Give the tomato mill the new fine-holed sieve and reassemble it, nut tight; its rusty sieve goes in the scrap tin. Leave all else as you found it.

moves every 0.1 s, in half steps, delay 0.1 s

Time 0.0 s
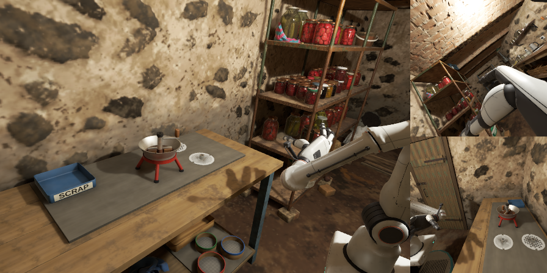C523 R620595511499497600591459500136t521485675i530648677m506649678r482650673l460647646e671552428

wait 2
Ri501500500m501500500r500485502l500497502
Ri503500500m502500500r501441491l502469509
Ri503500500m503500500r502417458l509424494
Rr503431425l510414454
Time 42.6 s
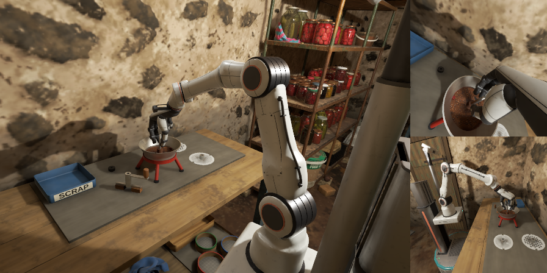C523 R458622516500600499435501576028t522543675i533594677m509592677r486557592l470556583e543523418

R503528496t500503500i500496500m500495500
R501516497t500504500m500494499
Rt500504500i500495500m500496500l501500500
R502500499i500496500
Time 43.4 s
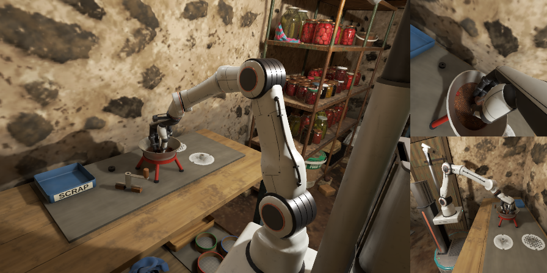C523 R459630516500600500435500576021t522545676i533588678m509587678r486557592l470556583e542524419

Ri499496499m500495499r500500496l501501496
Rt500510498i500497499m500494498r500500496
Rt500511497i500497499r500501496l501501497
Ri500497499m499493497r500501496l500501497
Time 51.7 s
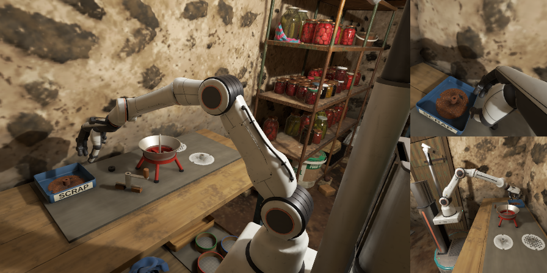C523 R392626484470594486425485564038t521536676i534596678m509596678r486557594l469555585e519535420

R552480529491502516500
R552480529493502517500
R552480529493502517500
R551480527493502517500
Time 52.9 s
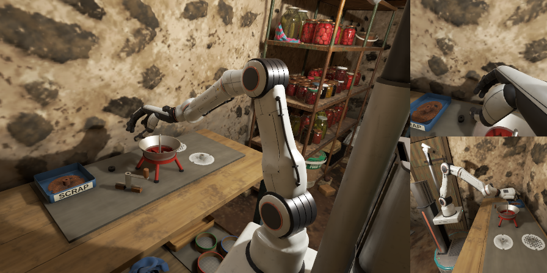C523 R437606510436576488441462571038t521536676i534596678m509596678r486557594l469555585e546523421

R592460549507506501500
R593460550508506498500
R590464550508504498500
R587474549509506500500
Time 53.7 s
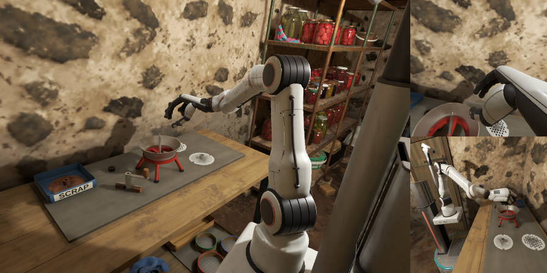C523 R472599531437578502447455572038t521536676i534596678m509596678r486557594l469555585e557521420

R561568538504504469500
R561576538503504462500
R561576538502506461500
R562574540500506462500
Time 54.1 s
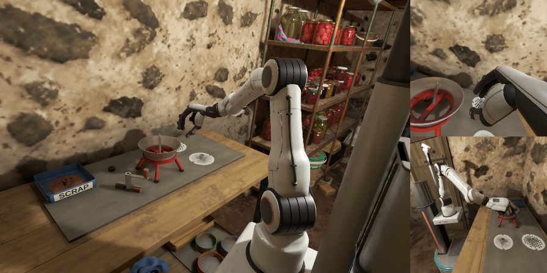C523 R487616540457590505440467573038t521536676i534596678m509596678r486557594l469555585e558523425

R559572539498504462500
R559572539496504463500
R553568535497504465500
R543558529497504470500
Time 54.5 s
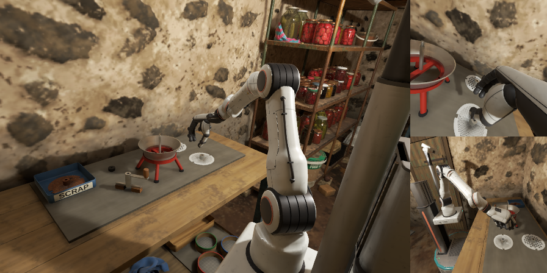C523 R504635550486599503436489576038t521536676i534596678m509596678r486557594l469555585e556529436

R531544520497502477500
R517530511498502483500
R507516505500500487500
R502504499501500493500
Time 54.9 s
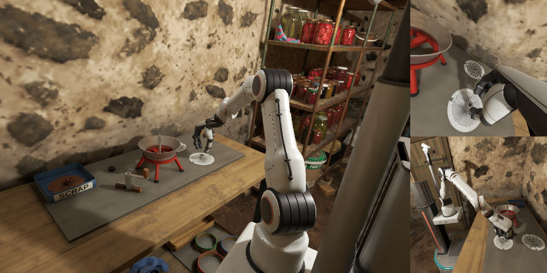C523 R509642553498600500436499577038t521536676i534596678m509596678r486557594l469555585e555532440

R501498497
hold
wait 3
R500498496
R497498495
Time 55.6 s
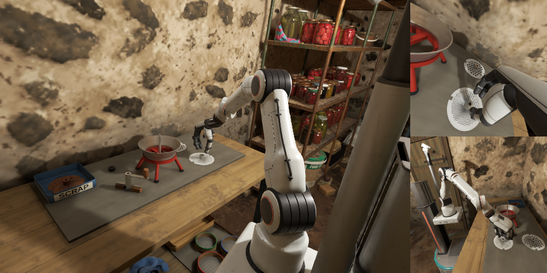C523 R509643553500600500436500577038t521536676i534596678m509596678r486557594l469555585e554533441

R497498495
hold
hold
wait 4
R502504495
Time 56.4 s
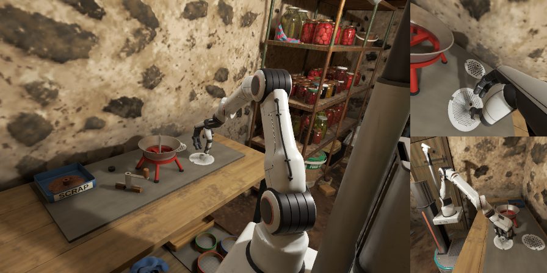C523 R508643553500600500436500577038t521536676i534596678m509596678r486557594l469555585e554533440

R501512493t501504500i500498500m500498500r500500499l501500499
R501524493t500501500r499500500l501500500
R501530493t500501500i500499500
R501532493t500505499i500497499m500497499r500500498l500501498
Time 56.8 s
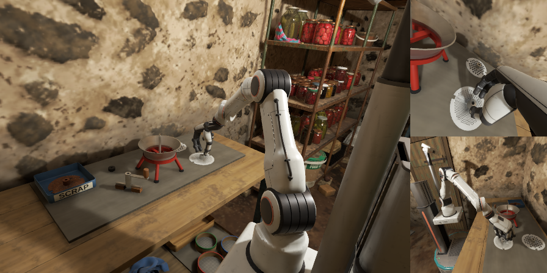C523 R509648551500600500436500577035t521538676i534594678m509594678r485557594l470555584e554533441

R500526496t500503500i500495500m500495500r501500500l500501500
R499516498t500503500i500496500l500500501
R502508499t500501501i500497501m500496501r500500501
Rt500502500i500497500
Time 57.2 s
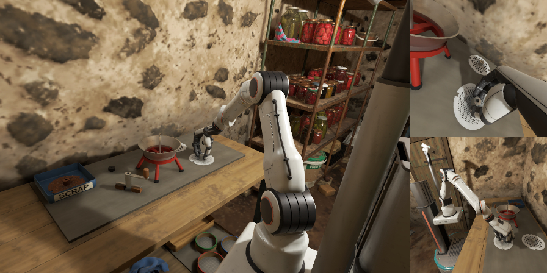C523 R508652551500600500436500577027t521542676i534590678m509589678r486557594l470556585e553535443

R501500497t500503500
Rm500498499l501500500
Rt500506499i499497499m499496498r500500497l501500497
Rt501511497i499494498m499494497r500500496
Rt501512497m500494498r500500496l501501496
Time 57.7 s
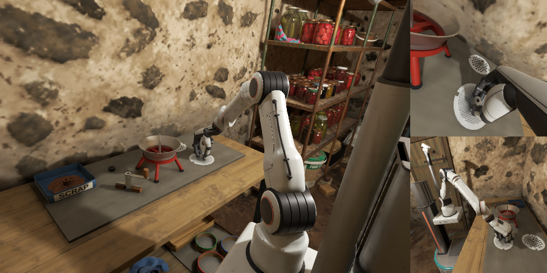C523 R509652551500600500436500577019t522545676i533586677m509586677r486557592l470556583e553535443

Ri500495499m500494498r500500496l501501496
Rr500500496
Ri499495499r500501496l500501497
Rt500511497m500494498r500501496l500501497
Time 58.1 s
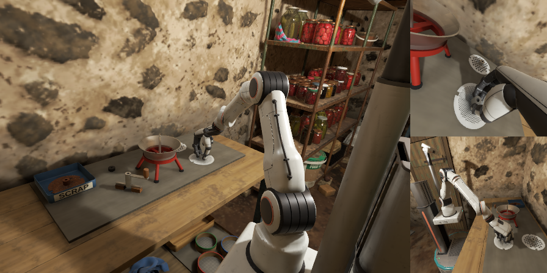C523 R509652551500600500436500577017t522547676i534584677m509585677r486557587l470557579e553535443

R501490497r500501496l500501497
R501480497i499495499r499501496l500501497
R495458496
R491432491500498500500t501511497r499501497l500501497
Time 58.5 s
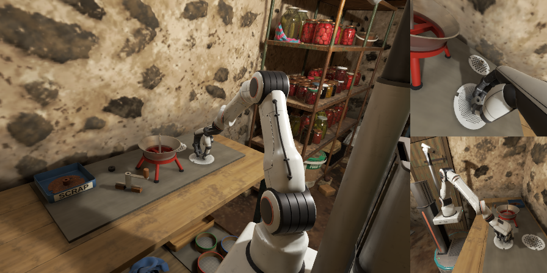C523 R509651551500600500436500577017t521547676i533584678m509585677r486558583l470558575e554534442

R482410487500494500500
R474402480500492500500m499493498r500502498
R465402473500492500500
R461404469500492500500
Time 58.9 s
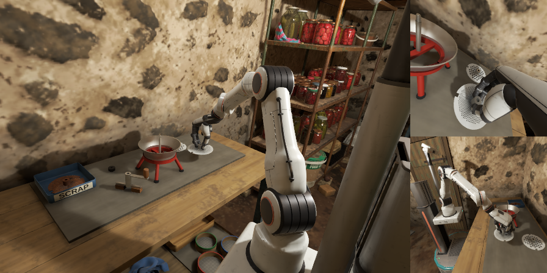C523 R504632548500600500433500574017t521546676i533584678m509585678r486559580l469559572e554528433

R460402467500490500500
R458402468498490501500
R455408467497490499500
R451418463497490499500
